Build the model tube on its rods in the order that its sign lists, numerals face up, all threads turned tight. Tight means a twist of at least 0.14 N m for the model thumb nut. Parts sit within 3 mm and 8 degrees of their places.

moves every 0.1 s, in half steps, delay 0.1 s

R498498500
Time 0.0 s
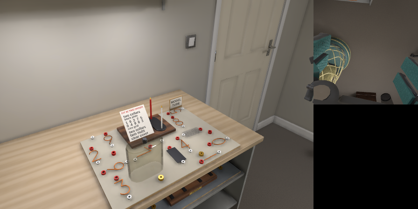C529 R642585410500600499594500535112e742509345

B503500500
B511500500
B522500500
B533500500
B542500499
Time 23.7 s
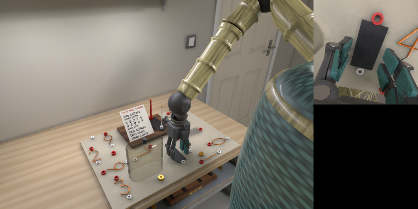C529 R518651418500600499587500550056e593506453

R500514500
hold
R500502498
hold
R500500500
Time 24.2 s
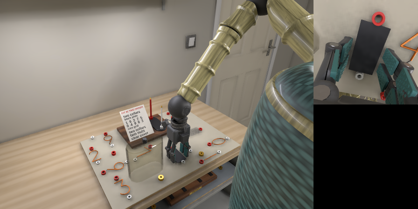C529 R518654418500600499587500550056e592507453

R500500500500500500486
hold
hold
hold
R498496502
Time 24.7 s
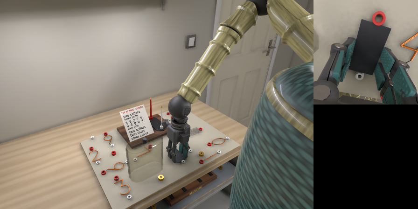C529 R518654418500600499587500550046e592507453

R498480504
R495462510
R488440525e540480500
R479422541e552480503
R475408555500498500500e556480501
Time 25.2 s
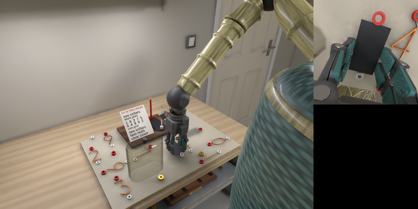C529 R515641423500600499587500550046e600503453

R472404560e550480499
R470402560e544482497
R470404562500498500500e536486496
R470412564e524488495
R468426570e512496499
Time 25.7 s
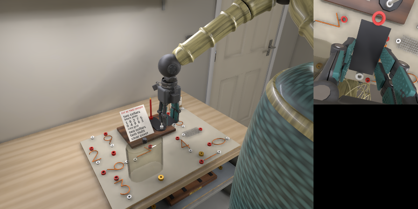C529 R508615440500600499586500552046e612498452

R459454582500498500500e494514508
R454484595e477530517
R454504599502498500500e469540520
R459514588502498500500e467540518
R470518560e471532512
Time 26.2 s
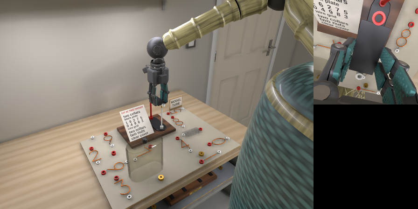C529 R496610464501600498585501553046e607506456

R482518537e479522509
R491512517
hold
hold
hold
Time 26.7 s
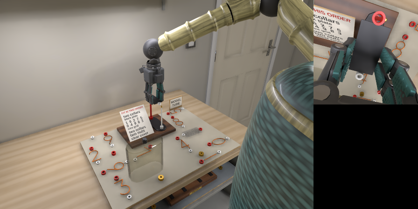C529 R494612469500600499585500553046e604509457

hold
R508506506
R515510513
R513512511
R506514506
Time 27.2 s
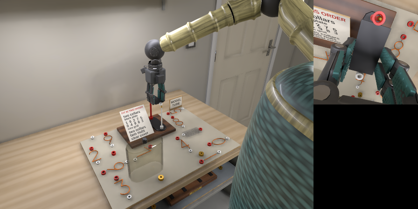C529 R496614471500600499585500553046e606510458

R502514502
R500514500
R500514498
R500514498e498510504
R500516498e500512506
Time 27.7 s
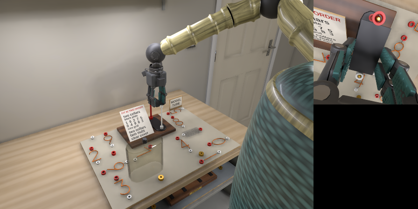C529 R496618472500600499585500553046e605511459

R500520500500498500500e498512506
R500526500e494512506
R500534500e492516505
R498544500e490522507
R500554498e487526509
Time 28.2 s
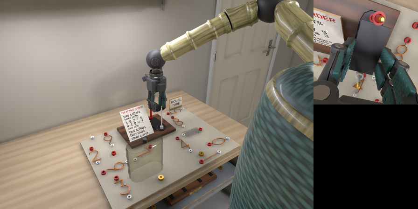C529 R496627472500600499584500554046e603516461

R500564498e485530511
R500566500e483532511
R500556500e486528507
R500540500e490522505
R500528500e494518506
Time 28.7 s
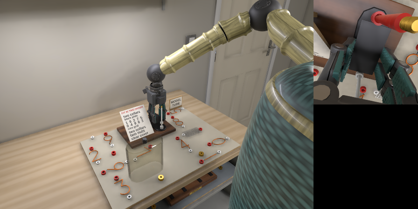C529 R496642472500600499584500554046e599524463

R500518500
R500510498
hold
hold
hold
R500500500500500500510
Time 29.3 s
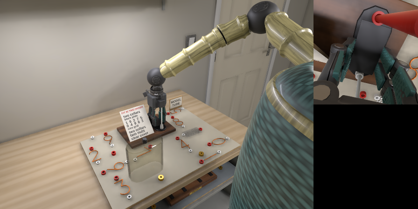C529 R496645471500600499584500554046e599525463

R500500500500500500505
hold
hold
R500498500
R500484500
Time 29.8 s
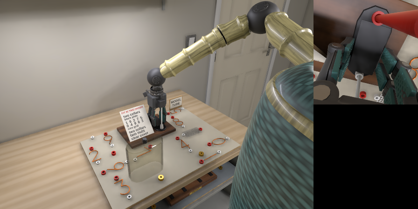C529 R496645472500600499584500554051e599525463

R500468500
R500458500
R498454498e512480495
R498442500e514474493
R500430500e517466489
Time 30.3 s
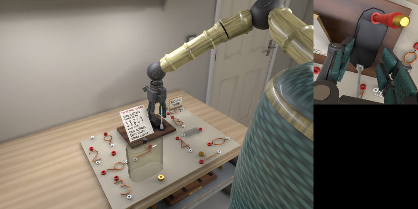C529 R496635471500600499584500554051e602519462

R502416498e521460485
R506412494500496500500e525460486
R519424481500484500500e535462488
R538444464500472500500e549468491
R562472444500454498500e566480498
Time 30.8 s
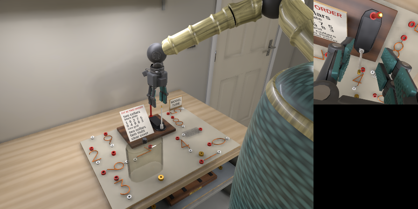C529 R499614469500600499579501561051e611508458

R579498429500440498500e578492505
R583526425500438500500e574506509
R581550427498438500500e565518512
R581562427498438498500e555526515
R579562427498440498500e551526513
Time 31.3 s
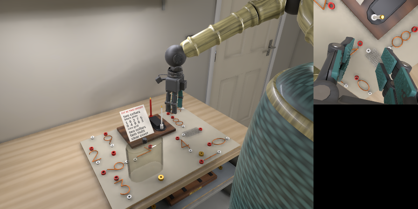C529 R520619450500600500536500593051e630510460

R579560429498442500500e545528511
R579562429498442500500e545532513
R577560429500442498500e537530512
R575560428500442498500
R572556432498444500500
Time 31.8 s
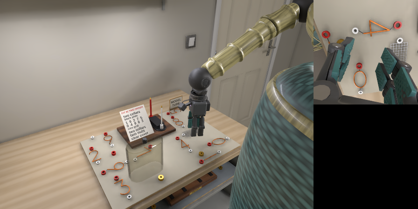C529 R542636431500600500480500598051e641517463

R566550440498450500500e523526509
R549538455500462500500e515524509
R532524472500476498500e510514507
R513510485498490498500e502506502
R502502494
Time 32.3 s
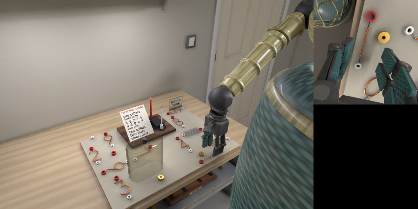C529 R556646418500600500447500585051e645522465

R500500500500500500500
hold
hold
R498500500500500500463
hold
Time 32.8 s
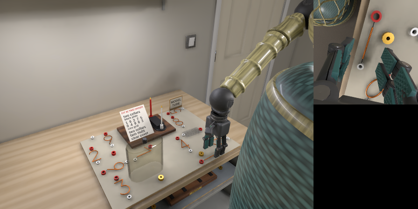C529 R556646418500600500447500585051e645522465

hold
hold
hold
hold
R500502498
R500512498
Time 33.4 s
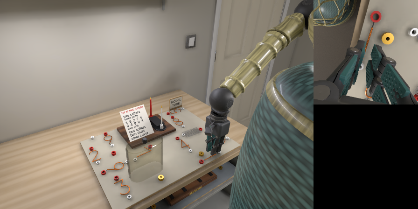C529 R556646418500600500447500585014e644522465

R500522498500500498500
R498526500
R498524500
R500520498
R500514500e500516506
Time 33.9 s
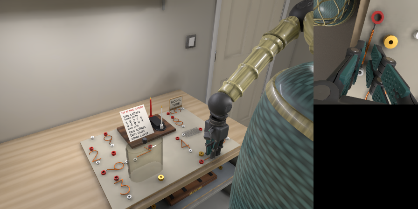C529 R556652418501600499447501585014e641525467

R500506500
R500502500
hold
hold
R500500500500500500486
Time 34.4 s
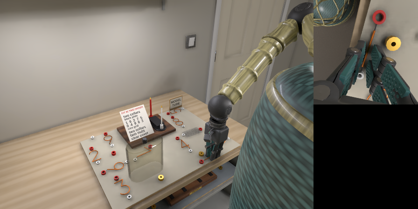C529 R556654418501600500447501585014e641527467

hold
hold
hold
R498496500
R498480502
R494462504500504500500
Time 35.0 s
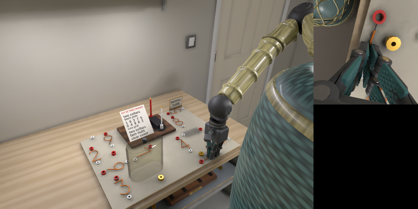C529 R556653418501600500447501585003e641526467

R481442519500516500500e515466485
R464428536500530500500e513462483
R447422553498544500500e503460482
R436424560498552500500e491462483
R432424566500556500500e483464485
